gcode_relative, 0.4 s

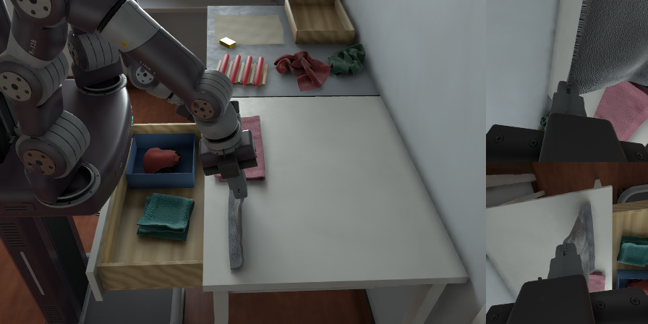R 411 -257 397, 23 2 -97, -97 0 -23, 3. L 403 -12 390, 85 2 -53, -53 0 -85, 3. Base. Camera 377 -855 1015, 5 74 -67, 100 -4 2

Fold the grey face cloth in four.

T1 G91 G1 X33.6 Y-0.6 Z-31.9 A-0.2 B-1.0 C0.1 S0.2
T2 G91 G1 X34.0 Y0.1 Z-31.0 A0.3 B1.6 C0.0 S2.4
